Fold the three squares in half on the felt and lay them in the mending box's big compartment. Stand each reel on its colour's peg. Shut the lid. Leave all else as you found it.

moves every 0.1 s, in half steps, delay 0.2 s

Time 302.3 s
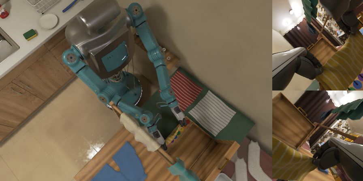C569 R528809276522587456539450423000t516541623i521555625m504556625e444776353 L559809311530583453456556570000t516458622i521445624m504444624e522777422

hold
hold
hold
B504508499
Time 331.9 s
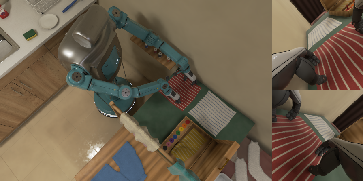C569 R556851368499600500585501448040t515522624i521575625m504579625e468781357 L587851402499600500416499555044t515482624i521423625m504423625e514785461

Ri500506501m500501501
Ri500507501m500502501
Ri500505500
Rt500499500
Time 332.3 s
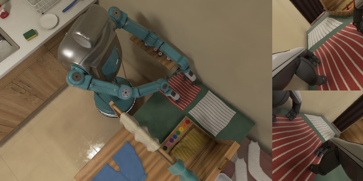C569 R556851368499600500585501448043t515518624i521575625m504576625e468781357 L587851402499600500416499555045t515483624i521423625m504423625e514785461

Rt500498500i500505500m500504501 Lt500502500i500499500m500497500
R498502501i500505500m500505501 L496502502i500498500
R495502502t500497500i500506500m500506501 L495502504t500504500i500496500m500496500
R493502503t500497500i500505500m500507500e500498489 L495502504i500496500
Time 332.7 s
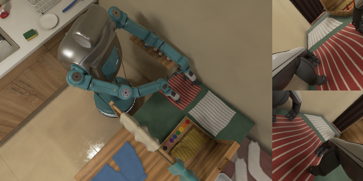C569 R555851368499600500585501448048t515516624i521580625m504577625e468781357 L587851402499600500416499555048t515484624i521422625m504422625e514785461

R495502502t500496500i500502500m500507500e502496490 L495502502t500504500i500496499m500497500
Rt500496500m500507500 L496502502t500503500i500496499m500497500
Li500497500m500497500
Ri500499500 Li500499500
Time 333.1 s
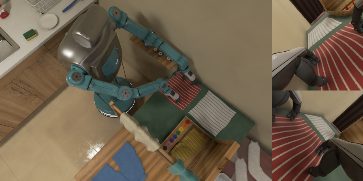C569 R554851369499600500585501448057t515512624i521584625m504584625e468781355 L586851403499600500416499555056t515488624i521417625m504418625e514786463

R500502500 Lt500501500i500501501m500498501
R498502501499500498500 L500502500499500498500
R498504501498500496500t500502500i500498500m500498500 L498502501498500496500t500499500
Rt500504500m500499500 Lt500494500i500504500m500501500
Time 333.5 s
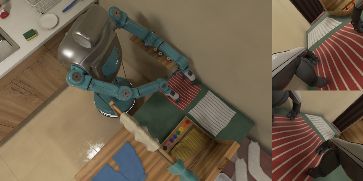C569 R554851369500600500585500448059t515511624i521583625m504586625e468781355 L586851403500600500416500555058t515489624i521416626m504417625e514786464

Rt500510500i500494500m500496500 Lt500498500i500503500m500502500
Rt501516498i500491499m500495499 Lt500495500
Rt500501500i500501500m500497500 Lt500501500
Rt500498500i500502500 Lt501500500i500501500
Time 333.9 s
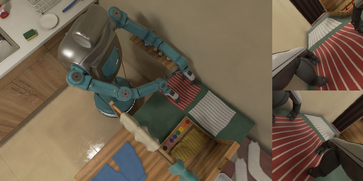C569 R554851369500600500585499448045t515519624i521576625m504582625e468781354 L586851403501600500416501555053t515486624i521419626m504417625e513787464

Rm500498501 Lt500499500
Rt500495500 Lt500492499i500505499m500503499
Lt501486498i500509499m500505499
Rt500498500i500499500 Lt501485498i500510499m500506499
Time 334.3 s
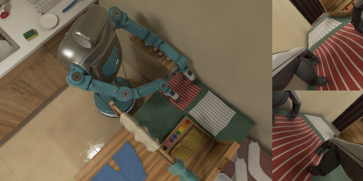C569 R554851368501600500585499448049t515516624i521579625m504580626e468781354 L586851403501600500416501555047t515483624i521422625m504419625e513787464

Rt500503500i500498500 Lt501488498i500508499m500506499
Rt500510499i500494499m500496499 Lt500495500m500504500
Rt501516498i500491499m500494499 Lt499501501i500502500m500503501
Rt501516498i500491499m500494499
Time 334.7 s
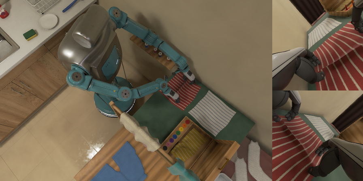C569 R554851369501600499585499448043t515519624i521575625m504578625e468781354 L586851403501600500416501555026t516470622i521431624m504426624e513787464

Rt501512498i500493499m500495499 Lt499504501i500499501
Rt500505500i500496500m500495500 Lt500506501i500497501m500499500
Rt500499501i500499501 Lt500509501i500495501m500498500
Rt499496501i500501501 Lt500508501i500495501
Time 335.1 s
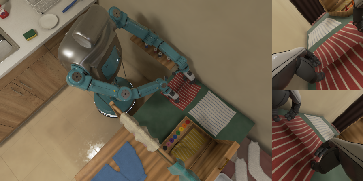C569 R554851368501600499585499448023t516532622i521567624m504573624e468781354 L586851403501600500416501555030t515474624i521430625m504427625e513787464

Rt499497501m500498500 Li500495500
Rt499497501m500498500 Lt500504500i500496500
Rt500497501 Lt500503500i500496500
Lt500503500i500499500
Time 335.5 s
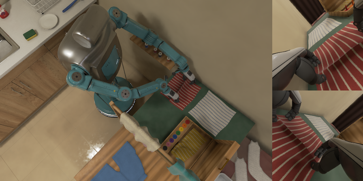C569 R554851369501600499585499448023t516531623i521568625m504570625e468781354 L586851403501600500416501555041t515481624i521424625m504425625e513787464

Rt500496501 Lt499500500
Rt500494501i500502500m500501500 Lt500493499i500504500m500501500
Rt499492501i500504500m500503500 Lt501487498i500508499m500503499
R500502500t499491501i500505500 Lt501483497i500510498m500505499
Rt499491501i500503501m500503501 Lt501488498i500508498m500505499
Rt500491501 Lt500496500i500503500m500503500
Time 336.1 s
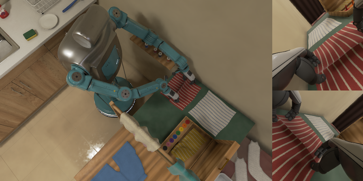C569 R554851368501600499585499448030t515527623i521572625m504572625e468781354 L586851403501600500416501555026t516471623i521431624m504428624e513787464

Rt500496501i500499500m500499500 Lt500501501
Rt500497501i500498500m500498500 Lt499505501i500498501m500500501
Rt500501501i500496500m500496500 Lt499507502i500498501m500501501
Rt500504500i500497500m500499500 Lt499508502i500497501
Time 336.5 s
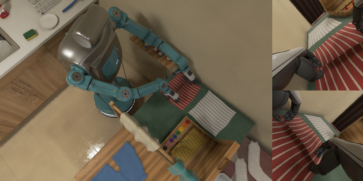C569 R554851369501600500585499448035t515523624i521572625m504572625e468781354 L586851403501600500416501555020t516467623i521434624m504430624e513787464

Rt501500500i500499500
Rt500501500i500499500m500499500 Lt500504500
Lt500503500
Rt501501500 Lt500503500
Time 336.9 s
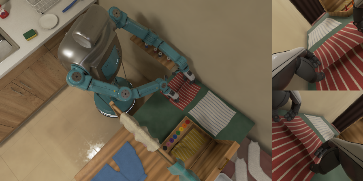C569 R554851369501600500585499448032t515524624i521570625m504571625e468781354 L586851403501600500416501555028t515474624i521431625m504431625e513787464

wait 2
Rt501501500
Lt501500500
L502504499i500499500m500499500
hold
Rt501502500
hold
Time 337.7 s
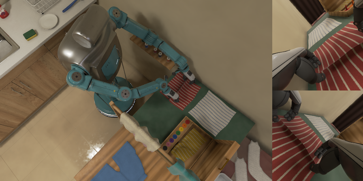C569 R554851369501600500585499448030t515524624i521569625m504569625e468781354 L586851403501600500416501555030t515476624i521431625m504431625e513787464

hold
Ri500499500
Rt501506499i500496499m500498499 Lt501494499i500503500m500501500
Rt500501500i500499500m500499500 Lt501488497i500507498m500503499
Rt500505499i500498500m500499500 Lt501484497i500509498m500505499
Rt500501500i500501500 Li500508498
Ri500499500 Lm500504500
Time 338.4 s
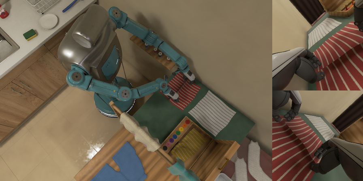C569 R554851369500600500586499448026t515526624i521566625m504568625e468781354 L586851403501600500416501555012t516464622i521439623m504434624e513787464

Rt500501500i500499500 Li500503500m500503500
Rt500500501i500501500 Lt500501501i500500501
Rt500503500i500499500m500499500 Lt500504501i500499501
Rt500501500i501500500m500500501 Lt500504501
Rt500502499i500499500m499500500 Lt499504502i500498501m500501501
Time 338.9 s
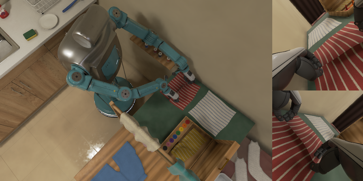C569 R554851369501600500585499448026t515526625i521567625m504568625e468781354 L586851403501600500416501555008t516462622i521441624m504437624e513787464

Rt501508498i500497499m500498499 Lt499505502i500497501m500500501
Rt500503500i500499500m500497500 Lt499506501i500495501m500499501
Rt501505499i500498499m500498499 Lt500506501i500496501
Rt501509498i500495499m500497499 L501504502t500506501i500497501m500498501
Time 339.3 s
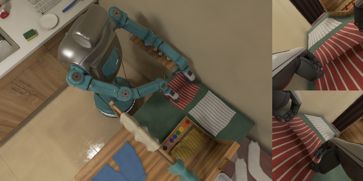C569 R554851369501600500585499448021t515530624i521564625m504566625e468781354 L586851403501600500416501555014t515466624i521438625m504437625e513787464

Rt501514496i499491497m500495498 Lt500502501m500500501
Ri499493498m500496499 Lt500498500i500501500
Rt499493502i500505502m500502501 Lt500493498i500503499m500502499
Rt499491503i501507503m500503502 Lt500492498i500504499m500502499
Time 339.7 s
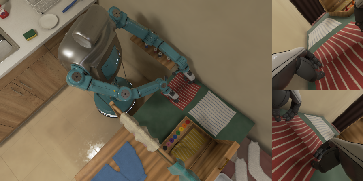C569 R554851368501600500585499448003t516541621i520557622m504562623e468781354 L586851403501600500416501555017t515469624i521437625m504437625e513787464

Rt500498501i500502501m500500501 Lt500495499
Rt501508498i500495498m500497499 Lt500499500i500501500
Rt501509498i500494498m500496499
Rt501509497i500494498m500496499 Lt501496499i500503499m500502500
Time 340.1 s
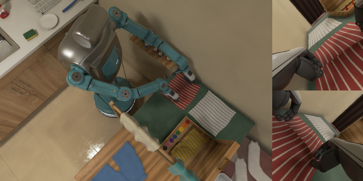C569 R554851369501600499585499448011t515536623i521561625m504563625e468781354 L586851403501600500416501555009t515463623i521440624m504439624e513787464

Lt501494499i500504499
Rt500503499i500498500 Lt501495499
Rt500501500i500499500 Lt500498500m500502500
Rt500500501i500500501m500500501 Lt499502501i500500501
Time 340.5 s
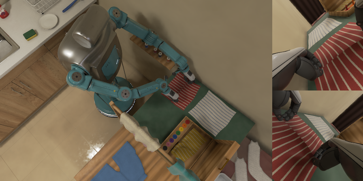C569 R554851368501600499585499448000t516542621i521556623m504559624e468781354 L586851403501600500416501555003t516459622i521443624m504440624e513787464

Rt499498501i500501501m500501501 Lt499504501i500498501m500501500
Rt499497501
Rt500502500i500498500m500499500 Lt500499500i500501500m500502500
Rt500504499i500496499m500498500 Lt500497499i500503499
Rt501509497i500494498m500497499 Lt501492498i500506498m500504499
Rt501509497i499494498m500496499 Lt501491497i500506498m500504499
Ri499494498 L500504500
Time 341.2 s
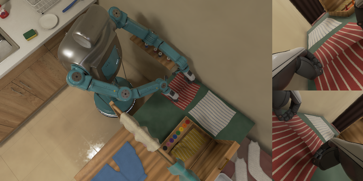C569 R554851368501600499585499448000t516542622i521556624m504558624e468781354 L586851403501600500416501555000t516458622i521445624m504442625e513787464

Li499505498m500503499
Rt501510497i500493498 Lt501494497
Rm501496499
Rt501510496i500492497 Lt501494498
Rt501511496
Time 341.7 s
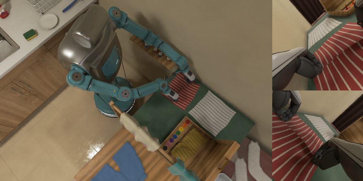C569 R554851368501600499585499448000t516542623i521556625m505557625e468781354 L586851403501600500416501555000t515455621i521446623m504446623e513787464

Rm500495498
Li500506499m500501500
hold
Li500506498
Lt502493498m500502500
Li499506498
R500498500 L500500500
R500494500 L498496501t502492497i499507498
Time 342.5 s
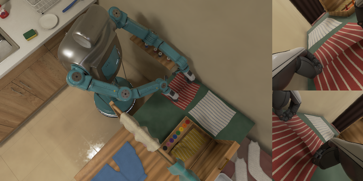C569 R554851368501600499585499448000t516542623i521556625m504557625e468781354 L586851403501600500416501555000t515455622i521446624m504447624e513787464

R502490499i499491497 L501492502m500502499
R500490500 L500488500t502491497i500508497
R500490500 L500488500
R500490500 L500490500t500505503i501500501m500499502
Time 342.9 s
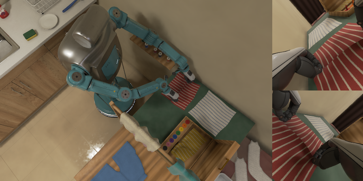C569 R554849369501600499585499448000t516542623i521556625m504557625e468781353 L586850403501600500416501555000t515455622i521446625m504448624e514787465

R500490500 L502490499t500502503i500503501m500502502
R500490500 L502490499t500501501
L499494498t501494498i499505498m500502499
Lt501493498i499506498m500502499
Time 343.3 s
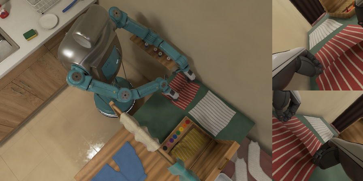C569 R554847369501600499585499448000t516542623i521556625m504556625e468780352 L586848403501600500416501555000t515458625i521447626m504448626e514787466

Lt501495498i500503498
L500500500t501496499i500504499
hold
hold
Li499503499
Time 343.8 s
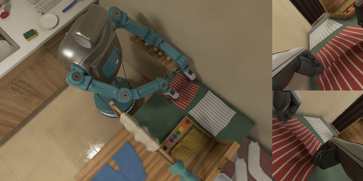C569 R554847369501600499585499448000t516542623i521555625m504556625e468780352 L586847403501600500416501555000t514457625i521448626m504449625e514787466

Lt501496499
Li500503499m500501500
L497492503t501499499i500501499m500499500
L495486504t501501499i500500499
L496486506501500502500t501508500i500491501m500492500
L496490506t501503500i500499500m500497500
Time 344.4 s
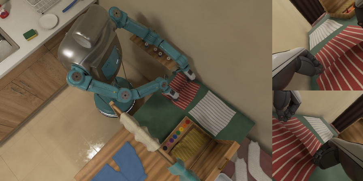C569 R554847369501600499585499448000t516542623i521555625m504556625e468780352 L586846403501600500416501555000t515458624i521447626m504448625e514787467

L495496504t500507500i500495500m500493500
L493502505t500502500i500500499m500498500
L493502505t500508500i500493499m500493500
L495502504t500502500i500497500m500498500
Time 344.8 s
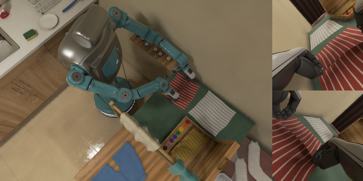C569 R554847369501600499585499448000t516542623i521555625m504556625e468780352 L585844404500600500416500555006t515463624i521443626m504443625e514787469

L496504502t500507500i500493500m500493500
L498506501t500509500i500491500m500491500
L498510501
L498514501
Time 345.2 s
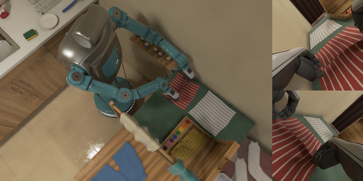C569 R554847369501600499585499448000t516542623i521555625m504556625e468780352 L584845405500600500416500555017t515469624i521437625m504437625e514788470

L500518500501500502500
L500520500
L500516500
L500512500
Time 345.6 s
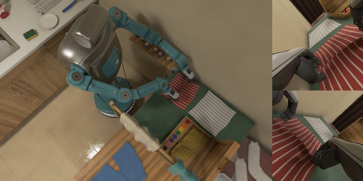C569 R554847369501600499585499448000t516542623i521555625m504556625e468780352 L584849405499600500416499555031t515476624i521430625m504430625e513788469

L499508498
L500506500
L500504500
hold
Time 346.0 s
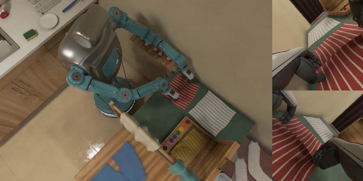C569 R554847369501600499585499448000t516542623i521555625m504556625e468780352 L584851405499600500416499555031t515476624i521430625m504430625e513789468

hold
L498504501t500498500
L497504503t501494499i500503500m500501500
Lt500499500i500499500m501500500
L495504504t500495499i500503499m500502499
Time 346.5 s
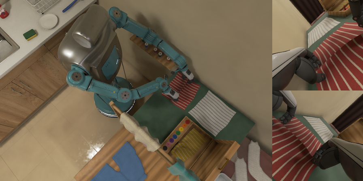C569 R554847369501600499585499448000t516542623i521555625m504556625e468780352 L584851405500600500416500555029t515474624i521430625m504430625e513789468

Lt500500501i500502500m500502500
L495504504t500499500i500501500m500501500
Lt500494499i500505500m500502500
L495504504t501487496i499510498m500504499
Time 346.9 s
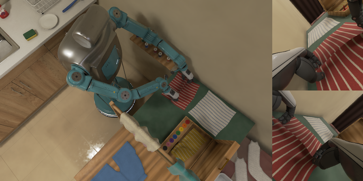C569 R554847369501600499585499448000t516542623i521555625m504556625e468780352 L583851406500600500416500555026t515472624i521431625m504432625e512789469

L495504504t501487496i499511498m500505499
L495504504t501490497m500504499
Li500504499m500503500
Lt500497500i500503500m500503500
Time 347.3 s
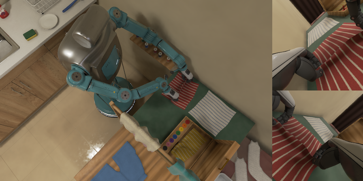C569 R554847369501600499585499448000t516542623i521555625m504556625e468780352 L582851406500600500416500555004t516458620i520441623m504436624e512790470

Lt500498500m500503500
Lt500498500i500502500m500503500
Lt500500501i500501500
Lt499503501i501500500
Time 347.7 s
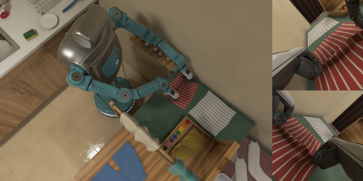C569 R554847369501600499585499448000t516542623i521555625m504556625e468780352 L582851406500600500416499555001t516457621i520442624m504440624e512790471

Lt499503502
Lt499504502i500499501m500500501
Lt500504502i500498501
hold
L500502500
Lt500502501
hold
Lt500503501
Lt500502501i500500501m500502501
Lt500499500i500499500m500500501
Lt500493498i500503499m500502499
Lt501486495i500508497m500504498
hold
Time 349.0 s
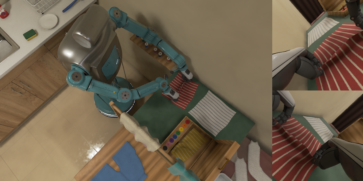C569 R554847369501600499585499448000t516542623i521555625m504556625e468780352 L582851406500600500416499555004t516460624i521442624m504441625e512790471

L500502500
Li499506498
hold
Lt501491496m500502499
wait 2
L500498500
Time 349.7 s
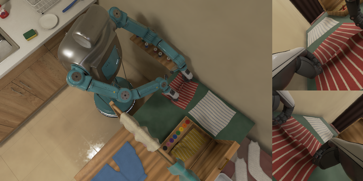C569 R554847369501600499585499448000t516542623i521555625m504556625e468780352 L582851406499600500416499555000t515457622i521444624m504444624e512790471

L500494500
R500498500e505490496 L502490499t501491497
R500496500e507488495 L504486498499500498500
R500496500 L503484497
R498496501 L503484497
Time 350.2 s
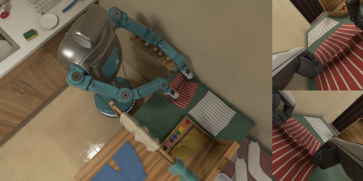C569 R554847369501600499585499448000t516542623i521555625m504556625e468779351 L582849406500600500416500555000t515456622i521443624m504444623e512790471

R498492501500502500500 L502482495500502500500i500507498
R498490501 L502480495499502498500
R499484503 L504478494
R498480501500502500500 L504476494499502498500t501490497
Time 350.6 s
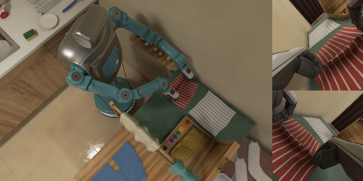C569 R554845369501600499585499447000t516542623i521555625m504556625e468778350 L583845405501600500417501556000t515456622i521443624m504444623e513789472

R498476501 L506474493t501490496
R498476501 L506476493m500502500
R499484503 L502484495t501490496i499508497
hold
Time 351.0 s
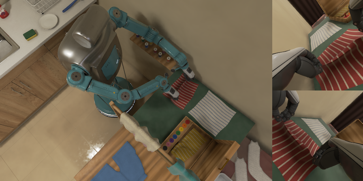C569 R553840369501600499585499447000t516542623i521555625m504556625e469777348 L584840404501600500417501556000t516456623i521443625m504444624e514787471

R500498500 Lm501502499
hold
hold
hold
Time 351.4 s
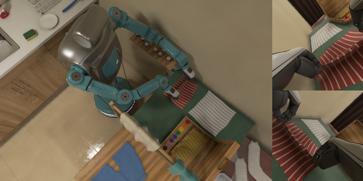C569 R553839369501600499585499447000t516542623i521555625m504556625e469777348 L584839404501600500417501556000t515456623i521443625m505444624e514787471

hold
L500498500
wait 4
Re495510504
R501500502e490526511
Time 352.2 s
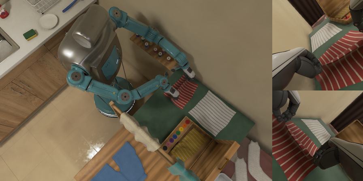C569 R553839369501600499585499447000t516542623i521555625m504556625e469777348 L584839404501600500417501556000t515456623i521443625m505444624e514787471

R501502502499500498500e485534515
R500502500e484534518
Re486532522 L500500500
Re487530525
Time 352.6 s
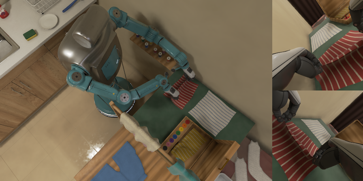C569 R554839369502600499585498447000t516542623i521555625m504556625e466783351 L584839404501600500417501556000t515456623i521443625m505444624e514787471

Re488528527
Re489522525
R499500498
hold
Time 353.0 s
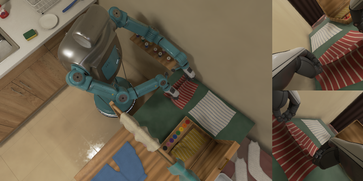C569 R554839369501600499585498447000t516542623i521555625m504556625e463788356 L584839404501600500417501556000t515456623i521443625m505444624e514787471

hold
hold
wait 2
Re497508512
Re493514523
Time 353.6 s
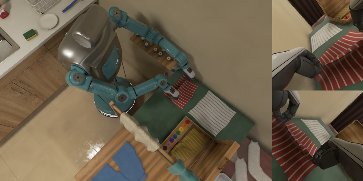C569 R554839369502600499585498447000t516542623i521555625m504556625e463789356 L584839404501600500417501556000t515456623i521443625m505444624e514787471

Re491516530
Re492516532
Re492514532
hold
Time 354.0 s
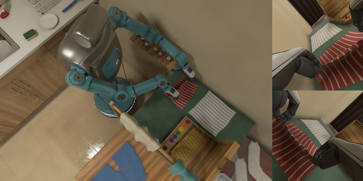C569 R554839369502600499585498447000t516542623i521555625m504556625e461792362 L584839404501600500417501556000t515456623i521443625m505444624e514787471

hold
hold
R499494492498502501500 L500492491497502499500
R497484484497504499500 L499482483
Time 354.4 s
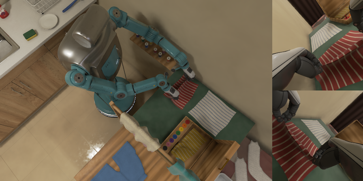C569 R554839369502600499585498447000t516542623i521555625m504556625e461793364 L584839404501600500417501556000t515456623i521443625m505444624e514787471

R497478479e500500476 L499476478499502498500
R497476479499502498500e503496466 L501474478499502498500
R497470479498502496500e501494462 L501470478498502496500
R497464479498502495500e499494463 L500466476495502493500
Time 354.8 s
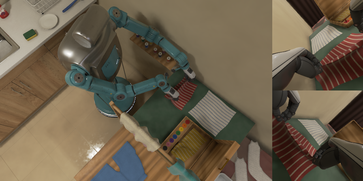C569 R553834365503600497583496445000t516542623i521555625m504556625e461793360 L584834399503600498418503558000t515456623i521443625m505444624e515786469

R497460479496502495500e500490461 L498462475495502493500
R497458477495502493500e502488460 L498460475495502493500
R498460475495502493500e499488459 L499460474495502493500
R499462472498502495500e498490466 L500462471495502493500
